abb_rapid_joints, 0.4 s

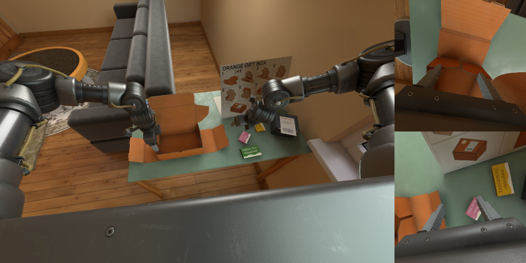R joints 91 40 -125 116 -48 -35 -26, 510 -273 114, 41 3 -91, 6 -100 0, 74. L joints 86 21 -115 102 -64 -10 84, 472 164 85, 1 0 -100, 100 7 1, 84. Torso joints 787. Base. Head -6 58. Camera 116 -8 709, 53 -5 -85, -10 -99 0
T_ROB_R: MoveAbsJ [91.4,40.1,-124.7,116.2,-47.9,-35.3,-25.9], vmax, fine, tool0;
T_ROB_R: g_MoveTo 74.4;
T_ROB_L: MoveAbsJ [85.8,21.2,-115.2,101.9,-64.2,-9.7,83.5], vmax, fine, tool0;
T_ROB_L: g_MoveTo 83.8;
Set_torso [787.1];
Set_base [0.0,0.0,0.0];
Set_head [-5.9,58.0];

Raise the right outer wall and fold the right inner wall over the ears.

T_ROB_R: MoveAbsJ [87.3,38.2,-124.6,112.7,-45.0,-36.8,-28.1], vmax, fine, tool0;
T_ROB_R: g_MoveTo 60.4;
T_ROB_L: MoveAbsJ [84.9,20.9,-115.6,100.1,-63.6,-9.1,82.1], vmax, fine, tool0;
T_ROB_L: g_MoveTo 84.1;
